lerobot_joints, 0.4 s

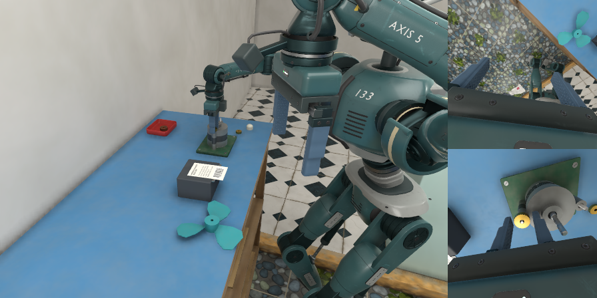R joints 84 67 -83 104 -92 92 -117, 444 -341 104, 0 0 -100, -44 -90 0, 35. L joints 146 48 -120 72 119 -114 20, 441 370 415, 0 0 -100, 0 -100 0, 110. Torso joints 381. Base. Camera 619 746 635, -17 -85 -49, -98 19 1
{"right_j1.pos": 83.7, "right_j2.pos": 66.5, "right_j3.pos": -82.7, "right_j4.pos": 103.6, "right_j5.pos": -92.2, "right_j6.pos": 91.8, "right_j7.pos": -117.3, "right_grip.pos": 32, "left_j1.pos": 146.0, "left_j2.pos": 48.1, "left_j3.pos": -120.5, "left_j4.pos": 72.1, "left_j5.pos": 119.5, "left_j6.pos": -113.7, "left_j7.pos": 20.4, "left_grip.pos": 100, "t1.pos": 380.5, "forward.pos": 0.0, "left.pos": 0.0, "turn_left.pos": 0.0}

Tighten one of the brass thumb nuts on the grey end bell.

{"right_j1.pos": 83.1, "right_j2.pos": 66.5, "right_j3.pos": -82.0, "right_j4.pos": 103.6, "right_j5.pos": -92.3, "right_j6.pos": 92.0, "right_j7.pos": -136.6, "right_grip.pos": 0, "left_j1.pos": 146.0, "left_j2.pos": 48.1, "left_j3.pos": -120.5, "left_j4.pos": 72.2, "left_j5.pos": 119.5, "left_j6.pos": -113.7, "left_j7.pos": 20.4, "left_grip.pos": 100, "t1.pos": 380.5, "forward.pos": 0.1, "left.pos": 0.0, "turn_left.pos": 0.0}
